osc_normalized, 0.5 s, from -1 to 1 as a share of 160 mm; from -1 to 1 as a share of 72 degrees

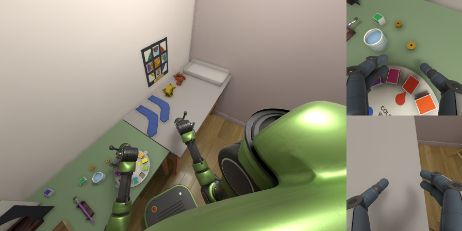R 502 -349 881, 25 -66 -71, -83 -53 19, 60, tips 0 -39 146, 12 38 147, -12 38 147. L 476 200 852, 15 67 -73, 89 -41 -20, 60, tips 0 39 146, 12 -38 147, -12 -38 147. Base. Camera 100 -33 1610, 55 -27 -79, -43 -90 0

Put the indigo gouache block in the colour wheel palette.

[0.000, 0.002, 0.001, 0.000, 0.000, 0.000, 0.06, 0.000, 0.000, 0.000, 0.000, 0.000, 0.000, 0.000, 0.000, 0.000, -0.001, 0.707, 0.000, -0.022, 0.000, 0.187, 0.04, 0.000, 0.000, 0.000, 0.000, 0.000, 0.000, 0.000, 0.000, 0.000, 0.000, 0.000, 0.000]
